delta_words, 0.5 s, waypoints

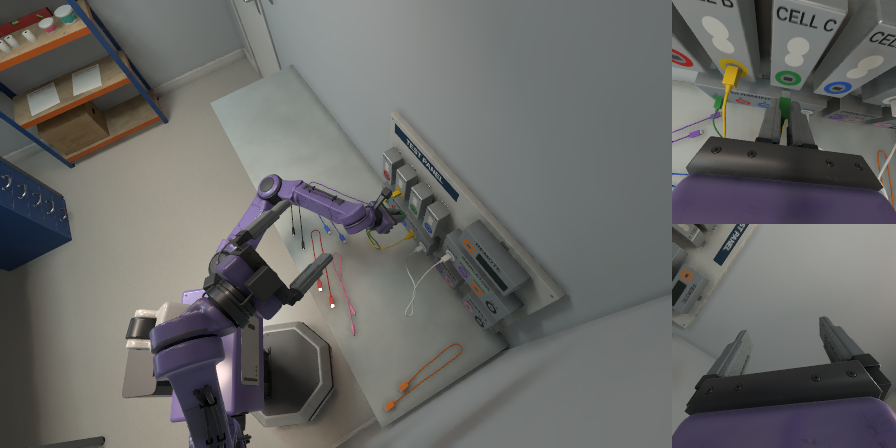R -103 449 212, 62 16 77, -50 -68 55, 94. L 89 975 510, 64 68 36, 49 0 -87, 15. Base. Camera 1235, -10 89 45, 99 12 0

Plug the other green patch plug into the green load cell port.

R right 0 L right 24 up 1 away 13 tipright 1 close 15 B500500500
